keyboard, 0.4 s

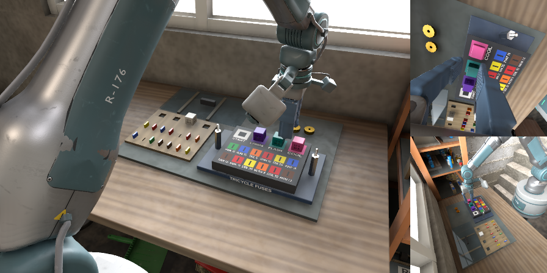R 176 461 622, -1 100 1, -45 0 -89, 32. Base. Camera 559, -2 60 80, 100 4 0

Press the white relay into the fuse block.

> a96 r3 w60
